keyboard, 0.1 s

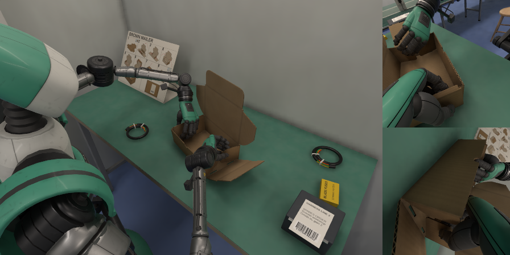R 95 619 598, 77 55 33, -45 10 89, 0, tips 16 41 123, 22 53 125, 5 51 125, -12 49 121, -28 50 109. L -77 634 739, -36 92 -17, -51 -4 86, 18, tips 15 -35 124, 21 -66 125, 4 -70 125, -12 -70 122, -28 -65 109. Base. Camera 668, -3 63 77, 100 5 0

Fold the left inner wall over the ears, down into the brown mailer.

L> x18 thumb 1 -8 -6 index -1 5 -2 middle 0 3 -1 ring 0 1 0
